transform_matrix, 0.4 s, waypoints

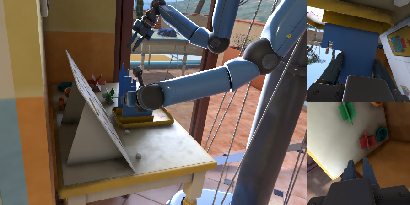R 389 -472 233, 49 -11 -86, 84 -19 50, 20. L 477 -129 108, -4 -91 -42, 100 -4 0, 69. Base. Camera 757 700 471, -37 -84 -39, -93 36 9
right matrix: 0.226 0.842 0.490 0.389 0.974 -0.195 -0.113 -0.472 0.000 0.503 -0.864 0.233; gripper: 0.020
left matrix: 0.013 0.999 -0.036 0.477 0.420 -0.038 -0.907 -0.129 -0.907 -0.003 -0.421 0.108; gripper: 0.069
base: 0.000 0.000 0.000

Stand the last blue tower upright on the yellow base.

right matrix: 0.226 0.842 0.490 0.389 0.974 -0.195 -0.114 -0.472 0.000 0.503 -0.864 0.233
left matrix: 0.014 0.999 -0.036 0.476 0.417 -0.038 -0.908 -0.130 -0.909 -0.003 -0.417 0.105; gripper: 0.089
